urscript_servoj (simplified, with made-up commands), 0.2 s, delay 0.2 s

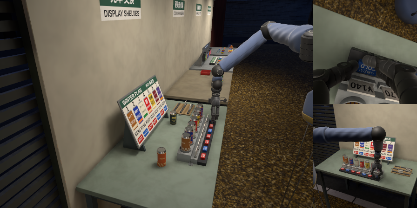R joints 79 119 -119 107 -50 -2 10, 159 -824 60, 4 5 -100, 42 90 6, 22, tips 0 -24 175, 15 5 171, -15 35 179. Torso joints 907. Base. Camera 1082 433 797, -32 -87 -38, -94 35 -1
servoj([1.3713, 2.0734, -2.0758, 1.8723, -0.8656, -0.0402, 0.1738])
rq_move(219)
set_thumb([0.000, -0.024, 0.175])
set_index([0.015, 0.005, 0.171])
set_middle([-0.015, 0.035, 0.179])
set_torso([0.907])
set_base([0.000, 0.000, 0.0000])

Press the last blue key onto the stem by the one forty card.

servoj([1.3807, 2.0661, -2.0957, 1.8620, -0.8520, -0.0408, 0.2097])
rq_move(244)
set_thumb([0.000, -0.008, 0.170])
set_index([0.015, 0.007, 0.172])
set_middle([-0.015, 0.004, 0.168])
set_base([0.000, 0.000, -0.0003])
